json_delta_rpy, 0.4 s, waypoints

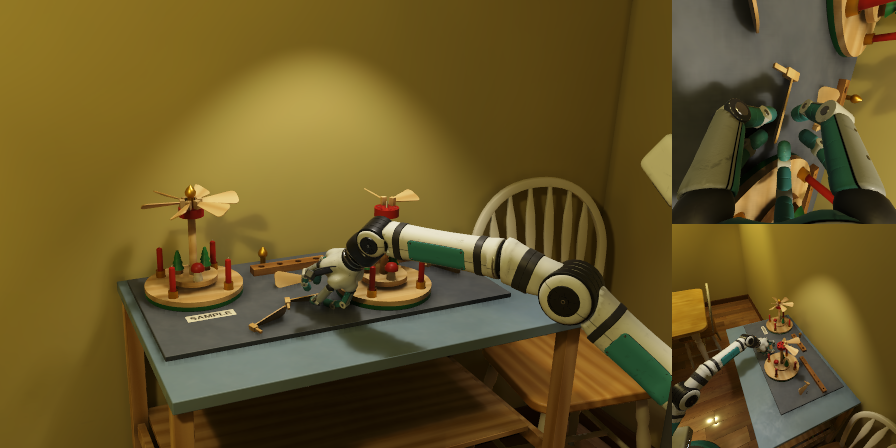R 692 591 46, 59 36 -72, 76 -54 36, 39, tips 0 -28 146, 26 -9 146, 16 23 146, -16 22 147, -28 -9 146. Base. Camera -911 898 772, 92 -20 -33, -20 -98 2

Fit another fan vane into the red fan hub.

{"arm": {"position": {"x": 0.9, "y": 0.5, "z": -1.2}, "rotation": {"roll": 0.1, "pitch": -0.1, "yaw": 0.0}, "grip": 0.16, "thumb": {"thumb_x": 0.0, "thumb_y": 6.4, "thumb_z": 0.0}, "index": {"index_x": -6.1, "index_y": 1.6, "index_z": 0.0}, "middle": {"middle_x": -4.5, "middle_y": -6.1, "middle_z": 0.1}, "ring": {"ring_x": 4.6, "ring_y": -7.1, "ring_z": 0.1}, "little": {"little_x": 6.1, "little_y": 1.6, "little_z": 0.0}}, "base": {"forward": 0.0, "left": 0.2, "turn_left": 0.0}}
